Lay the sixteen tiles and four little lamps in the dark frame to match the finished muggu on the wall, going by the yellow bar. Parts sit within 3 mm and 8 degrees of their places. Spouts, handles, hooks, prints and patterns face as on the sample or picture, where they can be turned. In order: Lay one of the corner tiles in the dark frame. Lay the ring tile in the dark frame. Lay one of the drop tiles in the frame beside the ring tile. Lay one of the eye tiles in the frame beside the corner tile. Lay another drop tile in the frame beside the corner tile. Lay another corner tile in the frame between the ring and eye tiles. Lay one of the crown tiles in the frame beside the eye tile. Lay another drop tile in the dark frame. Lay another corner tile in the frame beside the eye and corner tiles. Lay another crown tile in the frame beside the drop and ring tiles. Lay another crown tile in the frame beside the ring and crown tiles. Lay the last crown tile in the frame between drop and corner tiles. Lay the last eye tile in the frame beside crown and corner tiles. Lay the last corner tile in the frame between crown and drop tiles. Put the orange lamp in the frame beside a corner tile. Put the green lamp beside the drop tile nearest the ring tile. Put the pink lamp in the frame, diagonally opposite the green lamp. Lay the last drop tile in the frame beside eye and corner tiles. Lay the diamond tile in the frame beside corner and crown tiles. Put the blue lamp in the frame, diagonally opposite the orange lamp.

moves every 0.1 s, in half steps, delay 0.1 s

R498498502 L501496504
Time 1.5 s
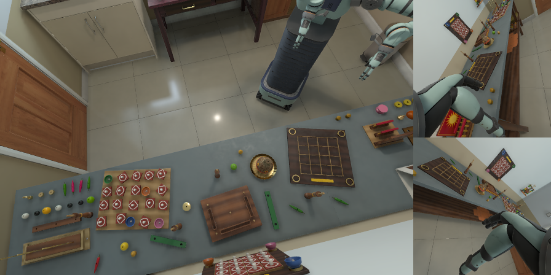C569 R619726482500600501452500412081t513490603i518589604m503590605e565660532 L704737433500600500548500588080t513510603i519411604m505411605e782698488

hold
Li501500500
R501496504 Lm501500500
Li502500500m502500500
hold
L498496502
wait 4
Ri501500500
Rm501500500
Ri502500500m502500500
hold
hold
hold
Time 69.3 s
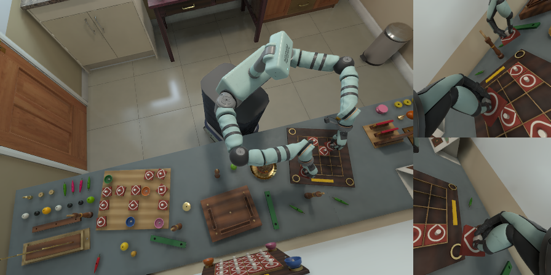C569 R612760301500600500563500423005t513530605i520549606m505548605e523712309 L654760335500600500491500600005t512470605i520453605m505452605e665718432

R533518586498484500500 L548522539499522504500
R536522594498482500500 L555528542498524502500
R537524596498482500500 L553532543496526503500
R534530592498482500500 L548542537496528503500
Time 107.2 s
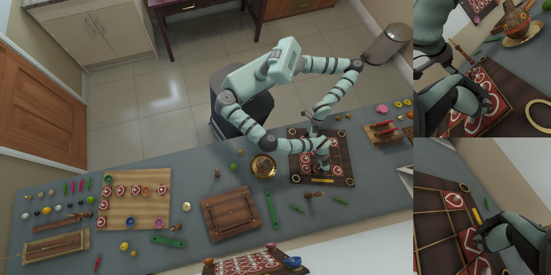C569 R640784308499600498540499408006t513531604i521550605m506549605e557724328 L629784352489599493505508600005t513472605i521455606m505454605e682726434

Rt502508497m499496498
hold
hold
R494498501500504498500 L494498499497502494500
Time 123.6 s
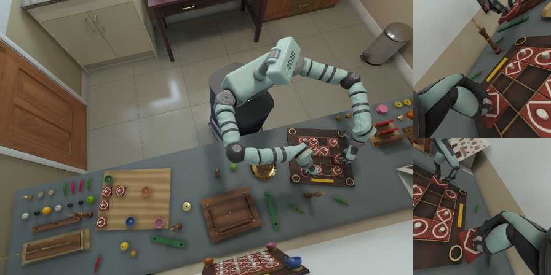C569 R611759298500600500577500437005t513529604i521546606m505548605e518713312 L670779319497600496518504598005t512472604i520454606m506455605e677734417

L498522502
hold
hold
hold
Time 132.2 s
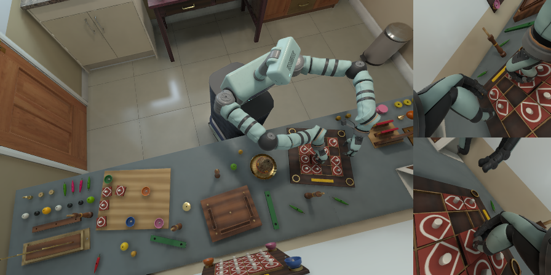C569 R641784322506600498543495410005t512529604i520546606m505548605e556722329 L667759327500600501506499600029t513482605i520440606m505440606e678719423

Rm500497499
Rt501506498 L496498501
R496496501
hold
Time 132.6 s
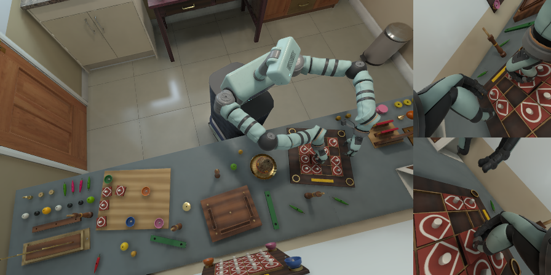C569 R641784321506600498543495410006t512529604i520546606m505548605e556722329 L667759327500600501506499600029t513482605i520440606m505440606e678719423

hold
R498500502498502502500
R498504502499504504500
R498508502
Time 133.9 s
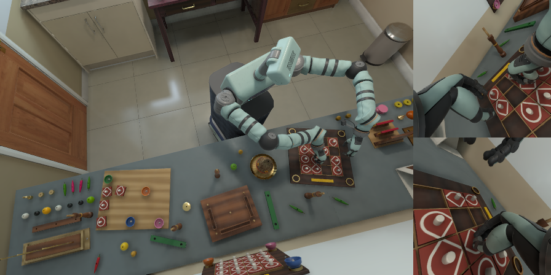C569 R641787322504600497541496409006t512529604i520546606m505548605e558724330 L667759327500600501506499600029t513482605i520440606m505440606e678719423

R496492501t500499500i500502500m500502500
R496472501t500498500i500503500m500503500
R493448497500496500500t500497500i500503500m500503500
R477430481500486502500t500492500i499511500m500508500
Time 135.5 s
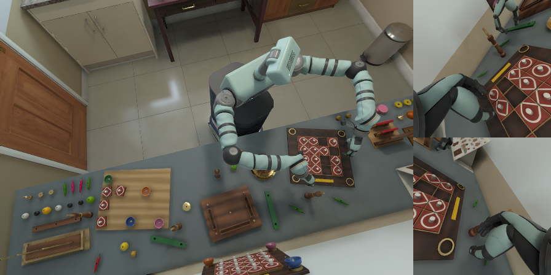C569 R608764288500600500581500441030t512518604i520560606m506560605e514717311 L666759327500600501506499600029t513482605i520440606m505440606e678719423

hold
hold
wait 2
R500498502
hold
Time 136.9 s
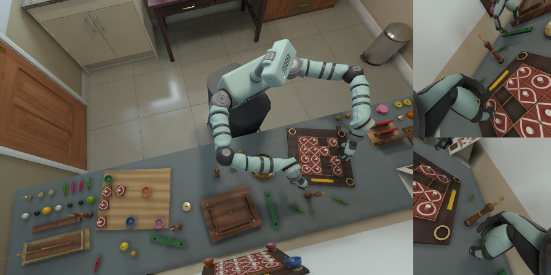C569 R593764282500600500578500437030t512518604i520560606m506560605e499717309 L653759318500600501510499599030t513482605i520440606m505440606e669719413

B496458469
B495452465
B494447462
B493443458
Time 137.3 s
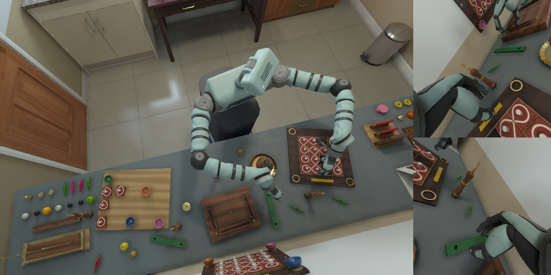C569 R556764268500600500571500429030t512518604i520560606m506560605e467717305 L620759298500600501521499598030t513482605i520440606m505440606e646719391

B493439454
B492435452
B492432451
B491431450
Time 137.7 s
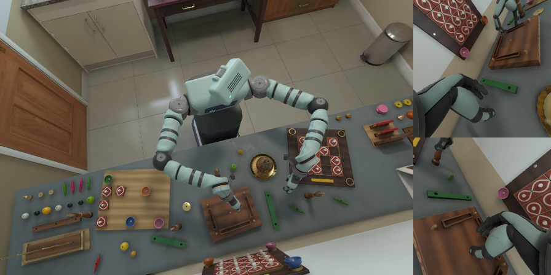C569 R504764257500600500560500420030t512518604i520560606m506560605e421717306 L571759277500600501535499594030t513482605i520440606m505440606e611719366

B491431449
B491430448
B491431449
B492433451
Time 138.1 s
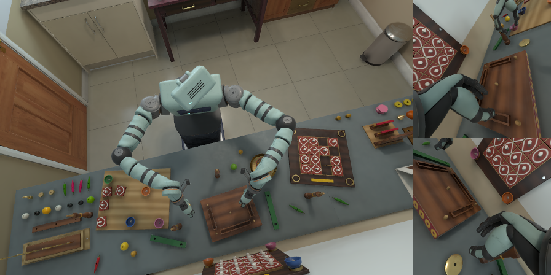C569 R446764254500600500546500411030t512518604i520560606m506560605e372717315 L516759263500600501549499587030t513482605i520440606m505440606e569719344

B492435452
B492438454
B493442457
B494447461
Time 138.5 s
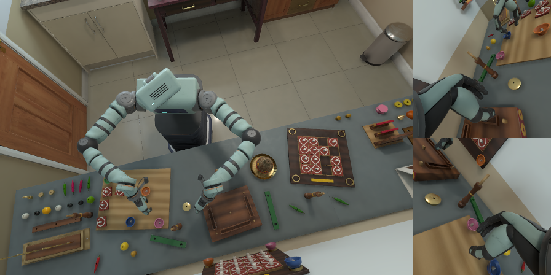C569 R394764258501600500533500406030t512518604i520560606m506560605e330717330 L464759258501600501561499579030t513482605i520440606m505440606e529719330

B495451465
B496457469
B496464473
B497470478
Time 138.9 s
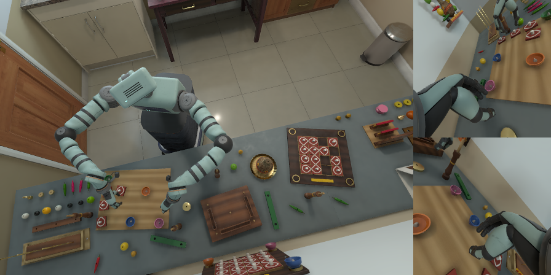C569 R359764266501600500524500403030t512518604i520560606m506560605e302717343 L428759258501600501568499573030t513482605i520440606m505440606e500719324

B498477483
B498485489
B499492494
hold
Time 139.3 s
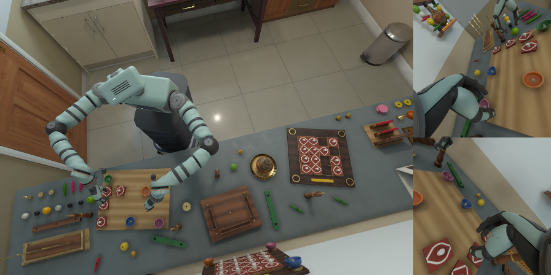C569 R345764270501600500520500402030t512518604i520560606m506560605e292717349 L415759260501600501571499570030t513482605i520440606m505440606e489719323

hold
hold
hold
hold
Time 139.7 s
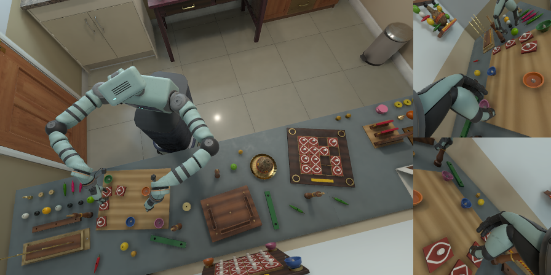C569 R346764270500600500520500402030t512518604i520560606m506560605e292717349 L416759259500600501571499570030t513482605i520440606m505440606e489719323

R494502499500496500500 L475504510
R489510494500490500500 L452514515500498500500
R482518489500484500500 L428524521500496500500
R478522485498478500500 L411530527500496500500
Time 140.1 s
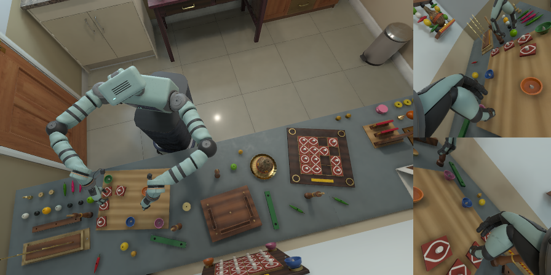C569 R344767268500600500527500404030t512518604i520560606m506560605e291720349 L406762262500600501570499571030t513482605i520440606m505440606e484720320

R475524483498476498500 L401532531498496500500
R473526484500476500500 L400530531498496500500
R473528482500474500500 L401530531500496500500
R473528482498474500500 L401532529500496500500
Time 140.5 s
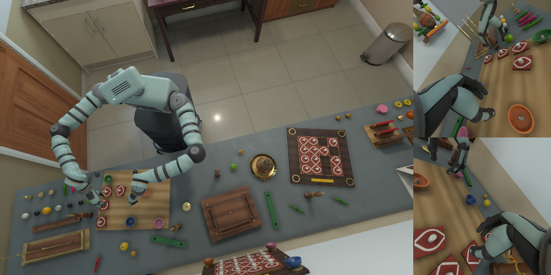C569 R338773263500600500545500411030t512518604i520560606m506560605e291727349 L384770268501600501568499574030t513482605i520440606m505440606e469722314

R473528482498474500500 L401534529498496502500
R475526481500474500500 L403532531498496502500e411516487
R477522483500476500500 L405530530498496500500
R480520487498480502500 L411528527498496500500
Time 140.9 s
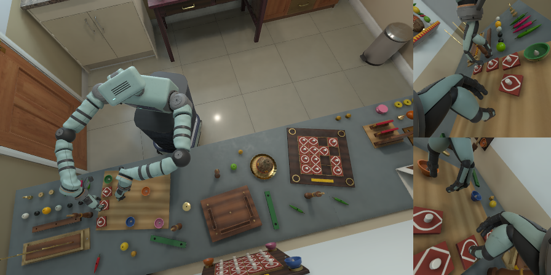C569 R332780259501600500561500421030t512518604i520560606m506560605e294735346 L363778274501600500565499576029t513482605i520440606m505440606e450725311

R487514492498484502500 L431522523
R491508495500490500500 L454514517500498502500
R496502499500496500500 L477506509
hold
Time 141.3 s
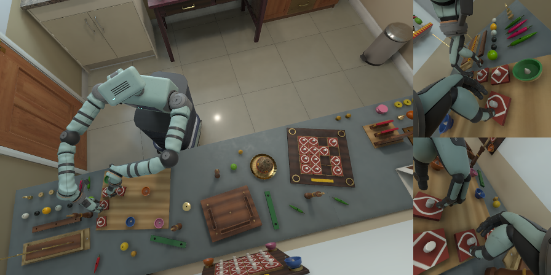C569 R330783257501600500568500426030t512518604i520560606m506560605e297737344 L351782278501600500564499577029t513482605i520440606m505440606e439728312

hold
hold
R503496504
hold
hold
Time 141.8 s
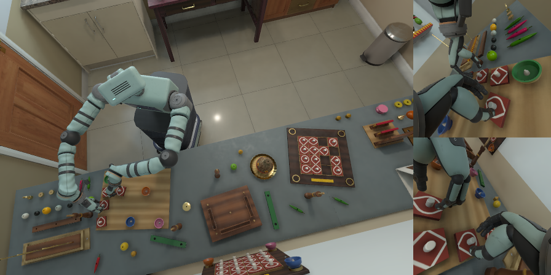C569 R330783257500600500568500426030t512518604i520560606m506560605e297737344 L351782278500600500564500577030t513482605i520440606m505440606e439728312

hold
hold
R503494504
L504496501
hold
R503496504
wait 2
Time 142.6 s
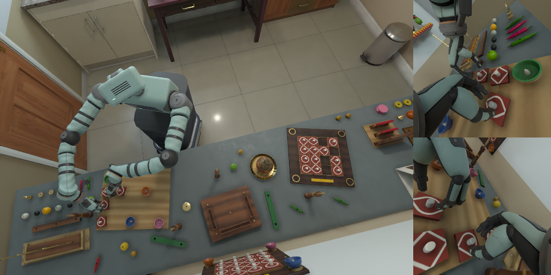C569 R330782257500600500568500426030t512518604i520560606m506560605e297737344 L351782278500600500564500577030t513482605i520440606m505440606e439728312

R505510503t500505500i500493500m500494500 L502510502t500494500i500507500m501505500
R507522503 L502522502
R504524501t500505500i500493499 L502524500t500494500i500508499m500506500
R503518504t500504500i500492499m500494499 L502518502t500495500i500508499m500506500
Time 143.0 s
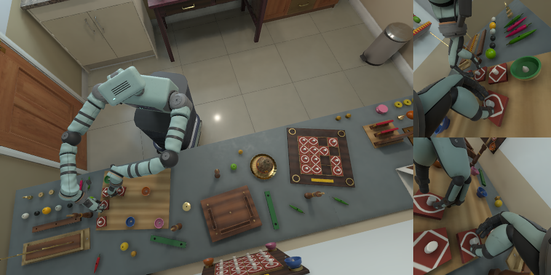C569 R330787257500600500568500426019t513523604i520554606m506555606e298740344 L351787277500600500564500577019t513477605i520446606m506444606e439731312

R503508506t500504500m500494500 L503508504t500496500i500507500m500506500
Rt500504500i500495500 L503500504t500496500i500505500m500506500
Rt500504500i500495500m500495500 Lt500495500i500506500m500506500
Rt500504500i500495500m500494500 Lt500495500i500506500m500506500
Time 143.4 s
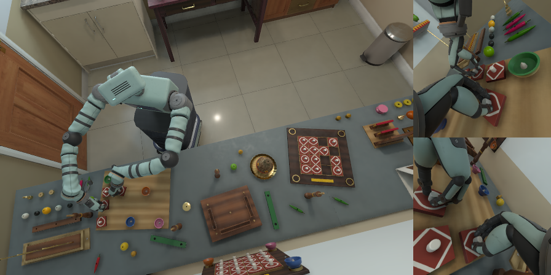C569 R331788257500600500568500426009t513527604i521547605m506549606e298740344 L351788278500600500564500577008t513473605i521453606m505451606e439732312

Rt500501500i499495500m500494500 Lt500499499i499502499m500502499
R502494502t500504499i499499499m499499499 L502494502t500495498i499503498m500503498
R500476502t501509497i499498498m499498497 L502478502t501490496i498504497m499504497
R501452504t501510497 L502456502i499504498
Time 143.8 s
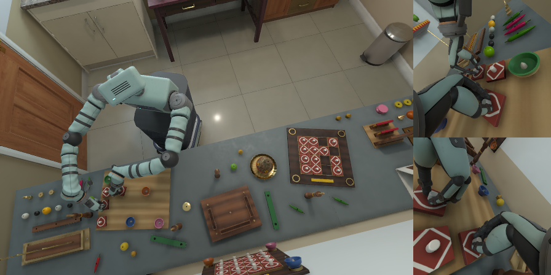C569 R330786257500600500568500426007t513527605i520545605m505548605e298739344 L352786277500600500564500577006t513472604i520455605m505453605e439731312

R503432510500508500500t501510497i499496499m500496498 L504432501498508500500
R506420515500518500500m500495499e483452509 L512416500500516500500t501492498
R513422530500528500500t500508498m500494498 L532414497500522500500
R521434547500532500500 L552424494500528500500
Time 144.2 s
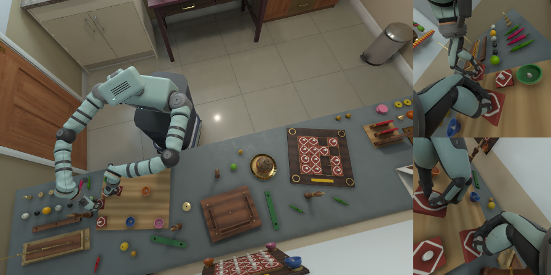C569 R332771260500600500558500418005t513529604i520545606m505548606e292729347 L355770277500600500572500570005t513471604i521454605m505453605e444723311

R527448561500534502500 L565440490500530500500
R528460567500534500500 L569454490500528500500e561492503
R526468567500532500500 L557466491500522500500
R526470565502530500500 L540476496500516500500
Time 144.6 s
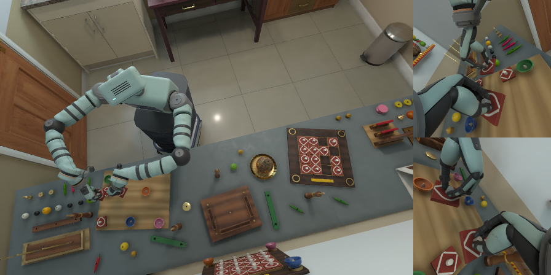C569 R337762274500600499535499406005t513528604i520545605m506548606e284718355 L368760274500600499585501553005t513471604i521454605m505453605e457720312

R520476552502524500500 L522488499
R513484534502518500500
R507490517
R503496508t500507498i499497499m499496498
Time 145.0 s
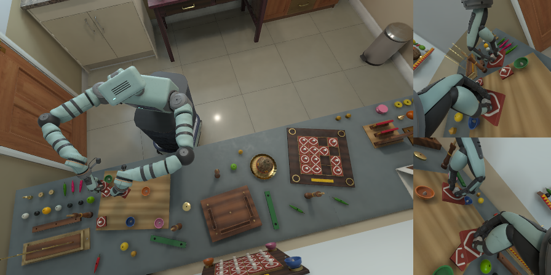C569 R340759281500600500522500402005t513528604i520545605m506548606e283713358 L371759274500600499586500551005t513471604i521454605m505453605e460721312

Rt500506498i499498499
L500496502
R502496502
B500503502
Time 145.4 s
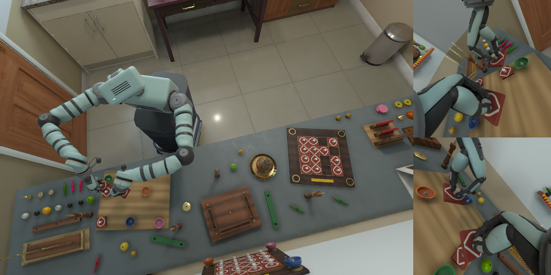C569 R341759281500600500522500402006t513528604i520545605m505548605e283713358 L371759274500600499586500551005t513471604i521454605m505453605e460721312

B501510507
B502517512
B502523517
B502529522
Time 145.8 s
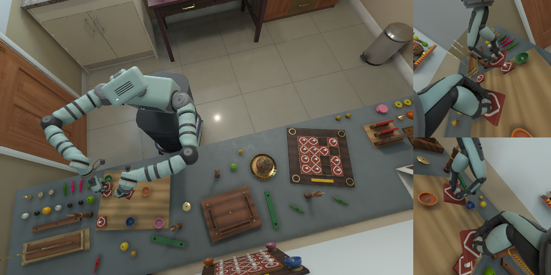C569 R352759278500600500526500403006t513528604i520545605m505548605e292713352 L382759271500600499584500554005t513471604i521454605m505453605e470721312

B502536526
B503542530
Rt499506499 B503547534
Lt500492498 B503552538
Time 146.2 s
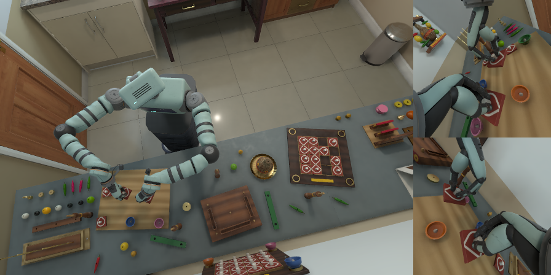C569 R383759270500600500534500406006t513528604i520545605m505548605e317713338 L414759266500600499579500561005t513471604i521454605m505453605e498721315

B503557542
B504560545
B504563546
B503567548
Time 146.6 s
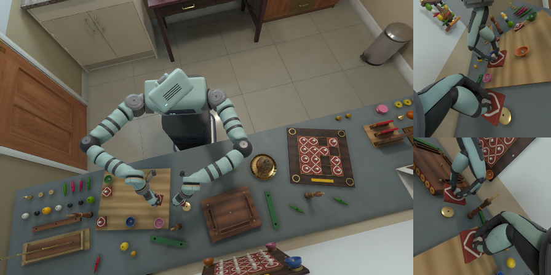C569 R431759263500600500547500412006t512528605i520545605m505548605e356713322 L462759263500600499570500571005t513471604i521454605m505452605e538721323

B503569550
Rt499507498 B504570552
Ri500497499 B504571552
B503571552
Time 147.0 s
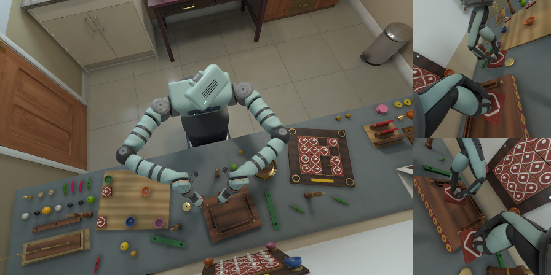C569 R488759263500600500560500420006t512528605i520545605m505548605e404713310 L518759268500600499558500581005t512471604i521454605m505452605e584720340

B503570552
B503569551
B503568549
Rt501508497 B503565547
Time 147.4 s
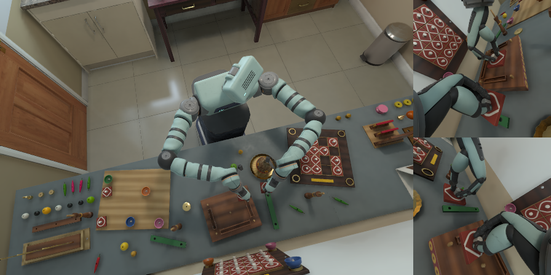C569 R543759273500600500572500430005t511528605i520544605m505548605e452713306 L572759283500600499545500589005t512471604i521454605m505452605e625720364

B504562546
B504558543
Ri499497499m500495498 B503554539
B503550536
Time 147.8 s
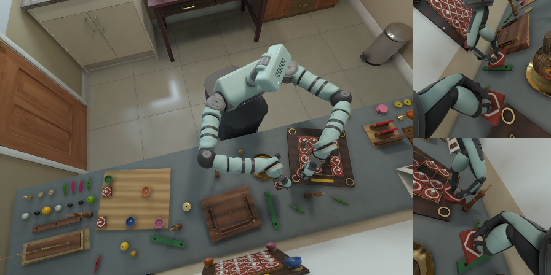C569 R588759287499600500580500441005t512529604i520544605m505548606e494713308 L616759301500600500532500595005t512471604i521454605m505452605e658721388

Rm500494498 B503544533
B502538528
B502533524
B502526519
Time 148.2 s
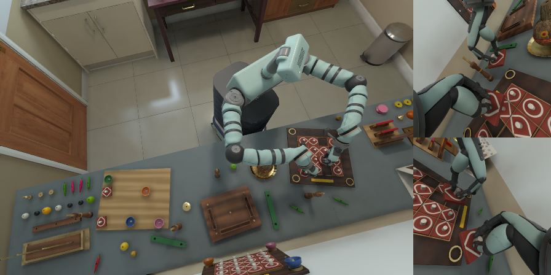C569 R617759301499600500585500448005t512529604i520544605m505548606e521713313 L643759317500600499524500597005t512471604i521454605m505452605e677721407

B502519514
B501513509
B501506505
hold
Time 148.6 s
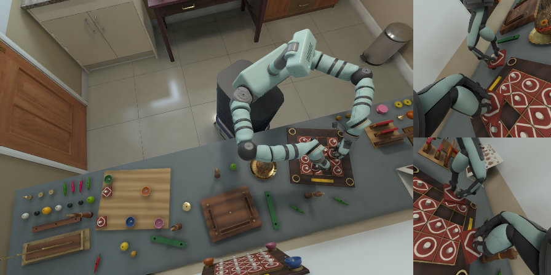C569 R627759306499600500587500451005t512529604i520544605m505548606e531713315 L653759323500600499521501598005t512471604i521454605m505452605e684721414

hold
hold
hold
hold
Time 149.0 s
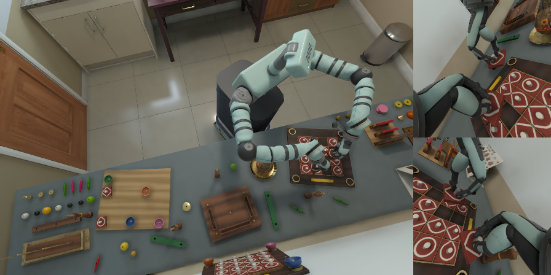C569 R626759306500600500587500451005t512529604i520544605m505548606e531713315 L652759323501600500521500598005t512471604i521454605m505452605e684721414

R521504503500508500500 L514504512500506500500
R541514504500516498500 L530514522500514500500
R565522504500524498500 L547524531500524500500
R581528504499532496500 L558534538500530498500
